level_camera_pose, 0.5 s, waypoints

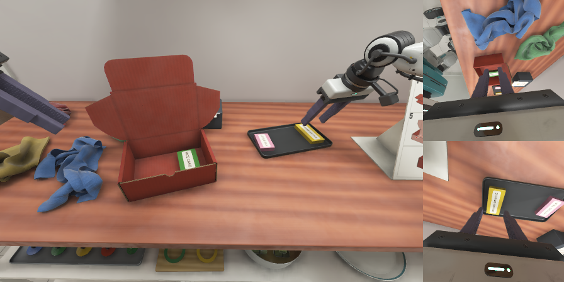R 353 326 502, -8 92 37, -97 0 -23, 61. L -323 203 305, 52 84 15, -27 0 96, 26. Base. Camera 394, 0 64 77, 100 0 0
R588582376492592537403500477061 L419551326552584515473500596026 B500500500

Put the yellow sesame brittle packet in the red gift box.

R587593375492593537402500479061
